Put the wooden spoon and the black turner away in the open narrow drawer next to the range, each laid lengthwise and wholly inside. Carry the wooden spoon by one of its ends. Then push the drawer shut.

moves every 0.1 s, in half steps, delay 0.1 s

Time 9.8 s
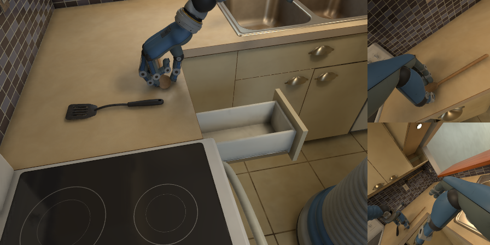C545 R573596515425538446437485576154t526483696i537667699m507668700r478668694e715500540 L468648455498600499599502512038t526459698i542396699m511394699r481434597e580519405

L486502476502546501500
L486502476501546498500
L484502475501546498500
L483502474501546498500
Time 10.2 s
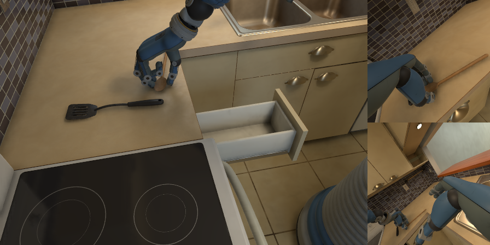C545 R573595515425538446437485576154t526483696i537667699m507668700r478668694e715500540 L465648451498600499598502483038t526459698i542396699m511394699r481434597e573514396

L484502475501546498500
L486502476503548500500
L486502476504548498500
L486502476504546498500
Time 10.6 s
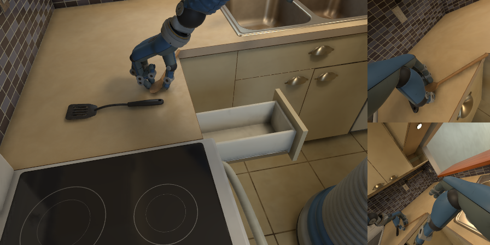C545 R573595515425538446437485576154t526483696i537667699m507668700r478668694e715500540 L462648449498600499592502461038t526459698i542396699m511394699r481434597e562512381

L486502476504544498500
L486502476504540498500
L488502480504534498500
L491502483504526498500t500497500m500501500
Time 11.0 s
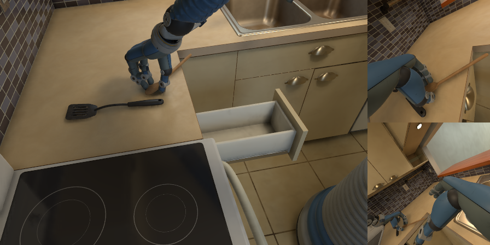C545 R573595515425538446437485576154t526483696i537667699m507668700r478668694e716500540 L459648446498600499578501438038t526459698i542396699m511394699r481434597e550517362

L495502486t500499500i500501500
Lt500501500i500499500m500499500
Lt500502500i500497500m500497500
Lt500503500i500496500m500496500
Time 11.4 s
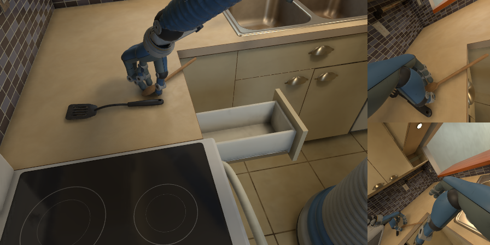C545 R572595515425538446437485576154t526483696i537667699m507668700r478668694e715500540 L458648444498600500574502433040t527460698i542395699m511394699r481434597e547521354

Lt500506500i500494500m500494500r500500501
Lt500513500i500489500m500490500r500501505
L507500498t500514500i500490500r500501507
Lt500513500r500501507
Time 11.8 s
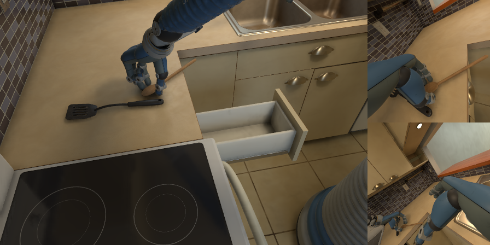C545 R572595515425538446437485576154t526483696i537667699m507668700r478668694e715500540 L458648444499600501574502433060t527469697i542384699m511383699r481435601e547521354

hold
L507494501m500499500r500500503
L507476501t500503501
L512458507t500495501i499504500m500505500
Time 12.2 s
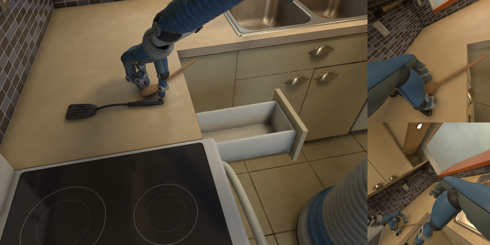C545 R573595515425538446437485576154t526483696i537667699m507668700r478668694e716500540 L458648444499600501574501433069t526476697i542382699m511381699r481435606e547521354

L531446532503500502500t500487500i499511500m500511500e511478519
L556448559505500504500t500486500i500511500m500511500
L578462582506500505500t500488500i500511500m500512500
L590474596507500508500t500490500i500510500m500510500
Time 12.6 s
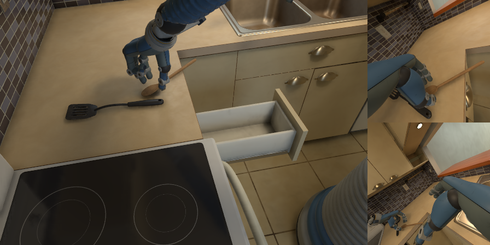C545 R572595514425538446437485576154t526483696i537667699m507668700r478668694e716500540 L463641449498600503574504433046t526464698i542392699m511392699r481435606e551512358

L595480602507500508500t500490500i500504500m500505500
L595484602507500508500t500494500m499500500
L596482601508500506500t500498500i500502500m500502500r500500499
L595484600508500506500t500497500m500502500r500501500
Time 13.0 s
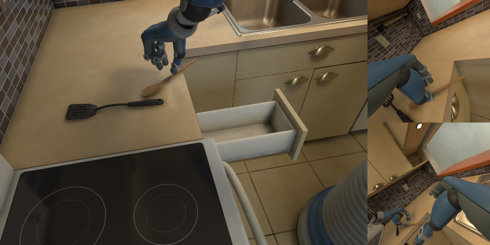C545 R573596515425538446437485576154t526483696i537667699m507668700r478668694e715500540 L479638468493599510574512434029t527454698i542399700m511399699r481435606e565502380

L591486594508498506500t500498500i500501500m500501500r500501500
L582486587505498507500t500494499i500501500m500502500r500500498
L570490570503500505500t500499500m500501500r500499500
L550490552502500504500t500496499i500502499m500502499r500499499
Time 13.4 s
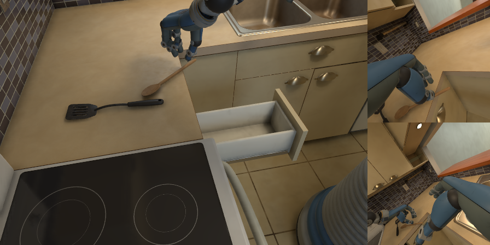C545 R573596515425538446437485576154t526483696i537667699m507668700r478668694e715500540 L492636483490598514574517435023t527450698i542401700m511402699r481435605e582500399

L531494529t499500500i500500501m500499500r500500502
R499496494 L514496511502500501500i500499500
hold
hold
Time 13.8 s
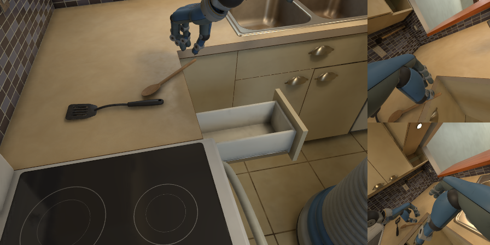C545 R573596515425538446437485576154t526483696i537667699m507668700r478668694e715500540 L495635487488598514574518435023t526449698i542401700m511401699r481435607e587500403

hold
hold
L504496498
hold
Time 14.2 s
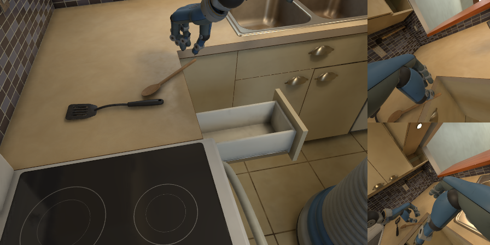C545 R573596515425538446437485576154t526483696i537667699m507668700r478668694e715500540 L496635487488598515574518435023t526450698i542401699m511401699r481435607e587500403

L505496497
R501496496 L505496497
hold
L504496498
hold
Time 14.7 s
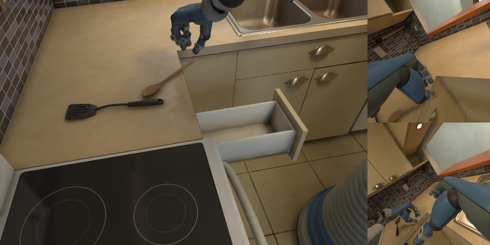C545 R573596515425538446437485576154t526483696i537667699m507668700r478668694e715500540 L496635487488598515574518435023t526450698i542401699m511401699r481435607e588500403

hold
L501498498498500499500
L500510497495500493500
L498522496490502490500
L495538493485502483500
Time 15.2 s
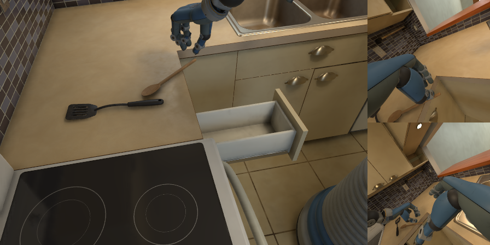C545 R573595515425538446437485576154t526483696i537667699m507668700r478668694e715500540 L496636487490599513574516435023t526450698i542401699m511401699r481435607e584501401

L491546493482502481500
L490550490485502483500
L490546490491500488500
L496542492
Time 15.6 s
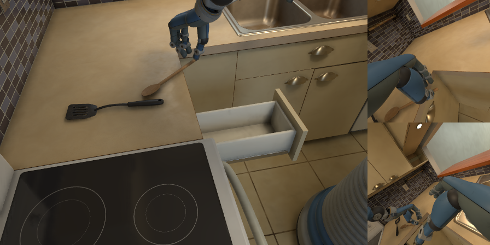C545 R572596515425538446437485576154t526483696i537667699m507668700r478668694e715499540 L495645486501600501575500433023t526450698i542400699m511401699r481435607e572510393

L502538494
R502496497 L505526497
hold
hold
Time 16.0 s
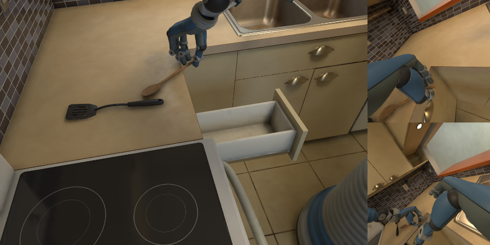C545 R573595515425538446437485576154t526483696i537667699m507668700r478668694e715500540 L495650486502600502575500434023t526450698i542401699m511401699r481435607e570514393

hold
hold
Lt500497500i500503500m500504500
Lt500496500i500504500
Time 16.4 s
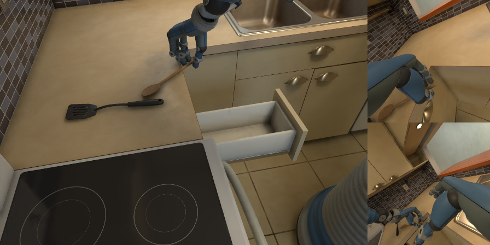C545 R573596515425538446437485576154t526483696i537667699m507668700r478668694e715500540 L495650486501600502575500434022t526449698i542401699m511402699r481435607e570514393

Lm500505500
Lt500497500i500504500m500505500
Lt500497500i500504500m500505500
Lt500497500i500504500m500505500
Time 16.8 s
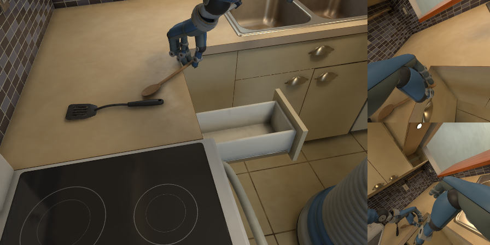C545 R573596515425538446437485576154t526483696i537667699m507668700r478668694e715500540 L495650486501600502575500434012t526445698i542406699m511408700r481435607e570514393

Lt500501500i500504500m500499500
Li500504500m500499500
Li500502500
Lt501493499m500504499r500500498
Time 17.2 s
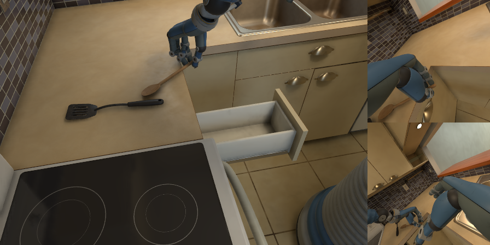C545 R573596515425538446437485576154t526483696i537667699m507668700r478668694e715500540 L495650486501600502575500434011t526446698i542410700m511408700r481435607e570514393

Lt501487497i499502499m500507498r500500495
Lt501484496i499505498m499508497
L503494500i499506497r500500495
L501482498t501486496i499507497m499508497r500500495
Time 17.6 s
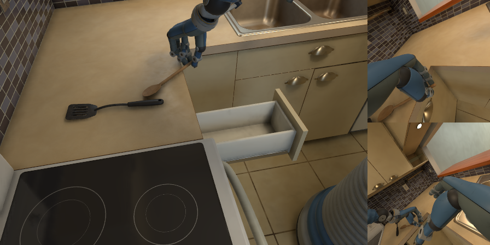C545 R573596515425538446437485576154t526483696i537667699m507668700r478668694e715500540 L495650486501600502575500434007t527443698i542410699m511410699r481435601e570514393

L502464497
L502440497r500499496
L504426498r500499496e483482469
L503424500e483484469
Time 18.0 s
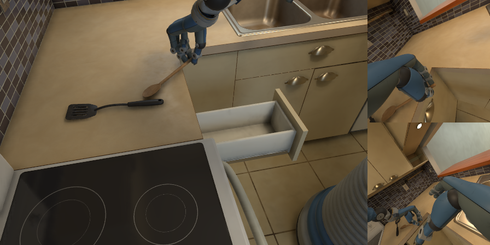C545 R573596515425538446437485576154t526483696i537667699m507668700r478668694e715500540 L495644486501600502575501434007t527443698i542410699m511410700r481434596e571509392

L502436497r500499496e481494475
L501458496e482506481
L501476498r500498497e483518489
Le487524497
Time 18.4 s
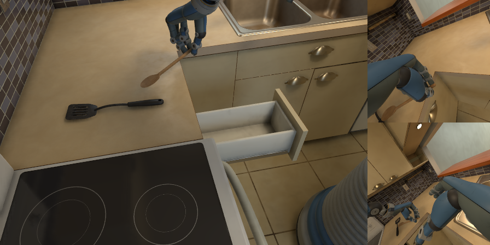C545 R573596515425538446437485576154t526483696i537667699m507668700r478668694e715500540 L495636486501600502575501434007t527443698i542410699m511410700r481433591e570504388

Lr500498498
hold
hold
hold
hold
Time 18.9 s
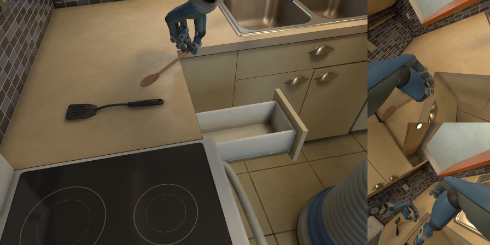C545 R573596515425538446437485576154t526483696i537667699m507668700r478668694e715500540 L495636486501600502575500434007t527443698i542410699m511410700r481431590e570504388

hold
L501498496
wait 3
L514492475500506503500
L529486454503512505500
L546480422507520511500
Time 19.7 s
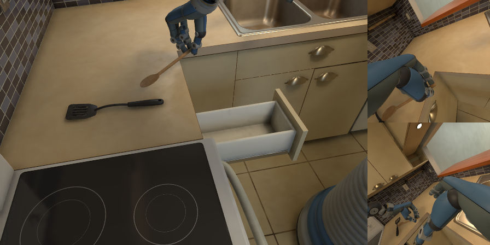C545 R572596515425538446437485576154t526483696i537667699m507668700r478668694e715500540 L497635482500600503572503431007t527443698i542410699m511410700r481431590e571501387

L560474397510526513500
L572474379510530513500
L580474372507532513500
L582478369506534512500
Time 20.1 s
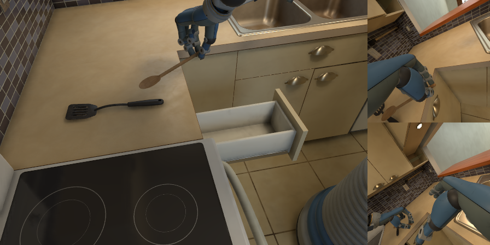C545 R573595515425538446437485576154t526483696i537667699m507668700r478668694e716500540 L506629464490599512559516421007t527443698i542410699m511410700r481431590e580485385

L586482371505534509500
L587486373505534507500
L592490376503536502500
L601494384498540499500e459468394
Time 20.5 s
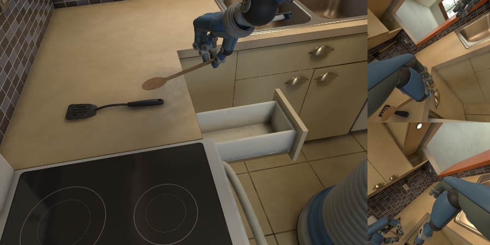C545 R573596515425538446437485576154t526483696i537667699m507668700r478668694e715500540 L518627443485597519542523412007t527443698i542410699m511410700r481431590e582475376

L608500394493542492500e457474393
L616508410487544485500e459482400
L619516423483544479500e463490410
L622522435479544476500e469498433
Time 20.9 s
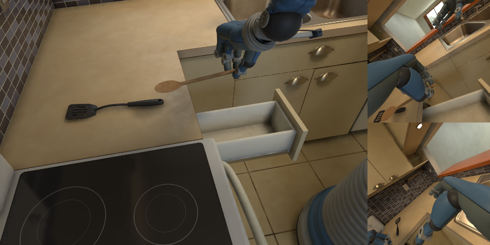C545 R573595515425538446437485576154t526483696i537667699m507668700r478668694e715500540 L537628429494599516521517404007t527443698i542410699m511410700r481431590e578469361

L620526444477542474500e480504467
L617530452474540475500
L611540455473538473500
L595564463471532475500
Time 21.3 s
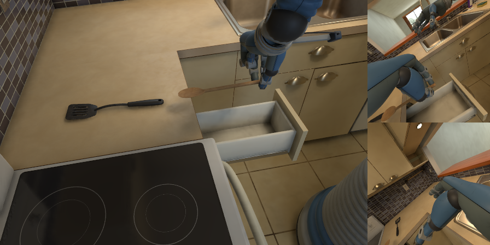C545 R573595515425538446437485576154t526483696i537667699m507668700r478668694e715500540 L556634421509600502500502400007t527443698i542410699m511410700r481431590e577469358

L575592472470526477500
L545614485469516481500
L521626493471508488500e483610619
L506624499477502497500
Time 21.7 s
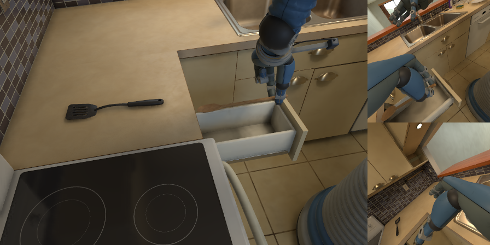C545 R573596515425538446437485576154t526483696i537667699m507668700r478668694e715500540 L564649417518597486490488401007t527443698i542410699m511410700r481431590e577481376

L498620499482500506500
L496612499489502514500
L494606498491502518500
L496596499495502519500t500485496i499505499m500508496e463574509
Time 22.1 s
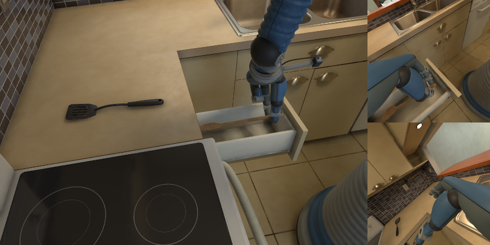C545 R573595515425538446437485576154t526483696i537667699m507668700r478668694e715500540 L563670417514596476490477403007t527443698i542410699m511410700r481431590e573495386

L497586498496502518500
L500572497500502516500
L501562496503502512500
L504554495504502511500
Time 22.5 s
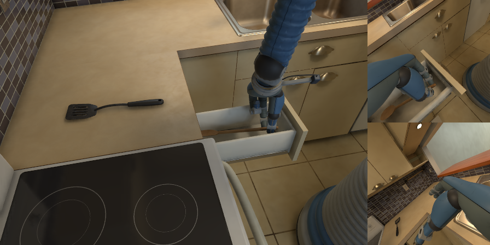C545 R573596515425538446437485576154t526483696i537667699m507668700r478668694e715500540 L562682417507596474491475404007t526443698i542410700m511410700r481431590e568505386

L504552495504502511500
L502548497503502510500
L504546498503502510500t500489497i499504499m499507497
L501530498t500496499i500502500m500502499
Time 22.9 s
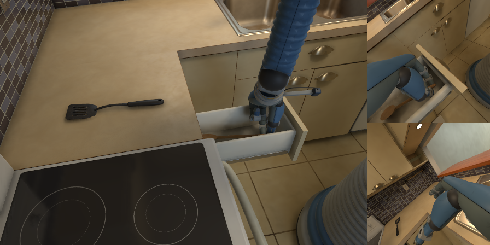C545 R573596515425538446437485576154t526483696i537667699m507668700r478668694e715500540 L562690417502597475491475404007t526443698i542410700m511410700r481431590e566512387

L502516497t500501500i500499500m500499500
Lt500502500i500498500m500498500
Lt500503500i500496500m500497500
Lt500504500i500496500m500496500
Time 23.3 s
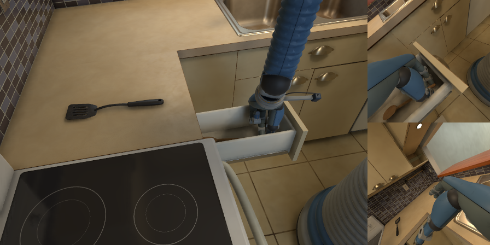C545 R573596515425538446437485576154t526483696i537667699m507668700r478668694e715500540 L562693417500597476491476403012t526446698i542407700m511408700r481431590e567514390

Li500496500m500494500r500503507
Lt500501500i500497500r500502508
Lm500498500r500502508
Lr500501509
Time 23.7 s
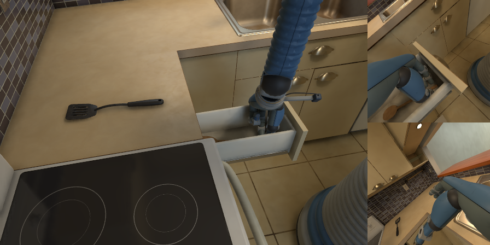C545 R573596515425538446437485576154t526483696i537667699m507668700r478668694e715500540 L562693417500597476491476403020t526448698i542403700m511402700r481434598e568514390

Lm500500499r500501508
Lr500501506
hold
hold
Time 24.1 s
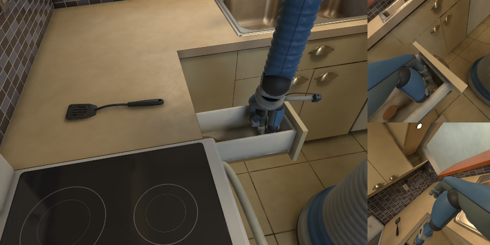C545 R573596515425538446437485576154t526483696i537667699m507668700r478668694e715500540 L562693417500597476491476403019t526448698i542403700m511403699r482435606e568514390

L504478498r500500501
L504456498
L504434498
L502420497m499499501
L499408494503498500500
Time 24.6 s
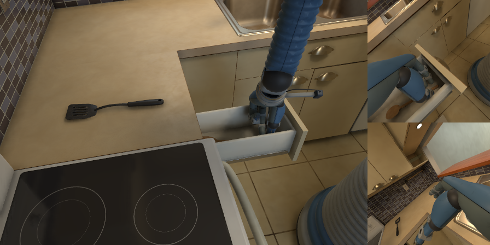C545 R573596515425538446437485576154t526483696i537667699m507668700r478668694e715500540 L562686417500597476491476403020t526448698i542403700m511402699r482435607e569506388

L493396492506496499500m500501500
L485382490511494499500m500501500
L479372488514492498500
L475366486516490500500
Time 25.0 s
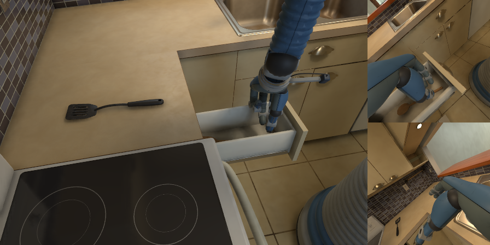C545 R573596515425538446437485576154t526483696i537667699m507668700r478668694e715500540 L559667417499598481494481402019t526448698i542403700m511403700r482435607e570490377

L475364486516490500500
L475370486516490500500
L477378487516490500500
L481400488511492499500
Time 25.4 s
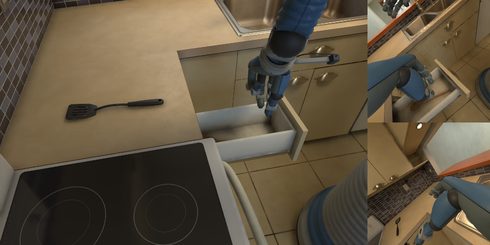C545 R573595515425538446437485576154t526483696i537667699m507668700r478668694e715500540 L555648416499599490499490401019t526448698i542403700m511403700r482435607e574474362

L486424492510494497500
L492454494
hold
L501492496
